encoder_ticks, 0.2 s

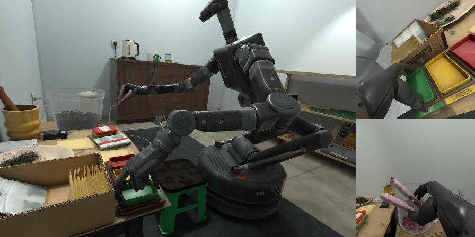R joints 61 40 -42 81 -35 5 121, 752 -177 161, 49 70 -52, 79 -10 61, 40, tips 15 19 125, 24 75 125, 6 73 126, -10 41 60, -21 40 55. L joints 32 59 -4 82 45 -51 24, 577 575 35, 1 -1 -100, -91 -40 -1, 90, tips 15 7 125, 24 -98 125, 6 -99 125, -10 -43 56, -22 -41 51. Torso joints 21. Base. Camera 538 1031 379, -11 -95 -28, -99 9 8
2745,2502,1569,2972,1651,2109,3428,40,15,19,125,24,75,125,6,73,126,-10,41,60,-21,40,55,2411,2717,2006,2977,2561,1472,2325,90,15,7,125,24,-98,125,6,-99,125,-10,-43,56,-22,-41,51,21,0,0,2048

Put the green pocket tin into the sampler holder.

2745,2502,1569,2973,1651,2109,3428,25,15,23,124,23,73,125,6,71,125,-10,41,60,-21,40,55,2403,2722,2004,2985,2567,1470,2318,75,16,-8,127,23,-87,126,6,-91,125,-10,-43,56,-22,-41,51,21,0,0,2048
